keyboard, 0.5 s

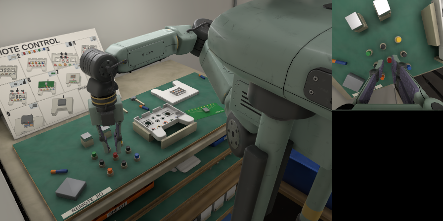R -162 488 590, 0 100 0, 96 0 29, 20. Base. Camera 551, -1 53 85, 100 1 0

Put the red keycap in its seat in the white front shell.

> a1 f3 w5 e3
